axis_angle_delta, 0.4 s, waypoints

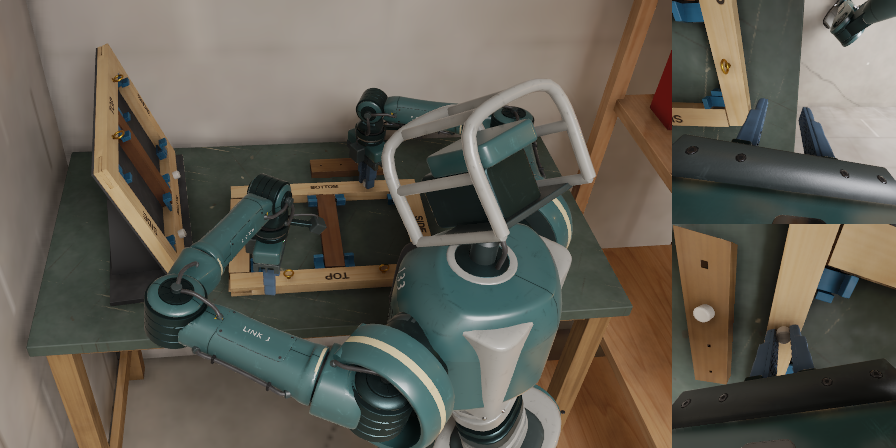R 483 -429 43, -1 0 -100, -93 35 1, 16. L 414 10 117, -1 0 -100, -49 87 0, 40. Base. Camera -212 761 1149, 40 -62 -67, -82 -57 4

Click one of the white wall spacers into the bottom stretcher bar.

right position: 0.0 0.0 -0.7; gripper: 0.0
base: 0.0 0.0 0.0
